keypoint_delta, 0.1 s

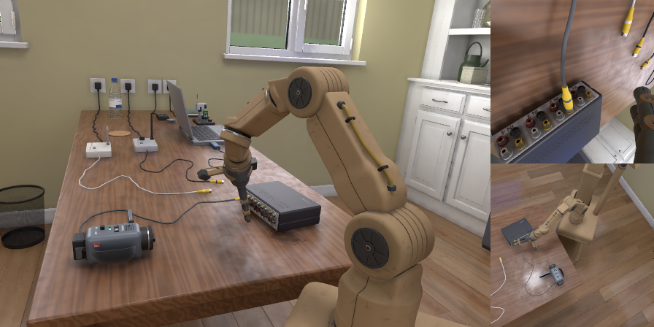R 0 333 850, 3 77 63, -33 -59 74, 106, tips 0 -83 110, 10 63 123, -10 63 123. Camera 402, 2 30 96, 100 -6 0

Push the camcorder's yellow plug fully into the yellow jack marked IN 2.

R499456495492500501492499499t500517512i500500500m500499500
